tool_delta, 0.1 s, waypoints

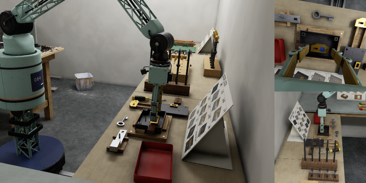R 111 526 1111, -1 100 2, 23 -1 97, 103. Base. Camera 1362, 1 35 93, 100 -4 0

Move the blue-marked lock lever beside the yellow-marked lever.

R500499517501498498500 B500500500
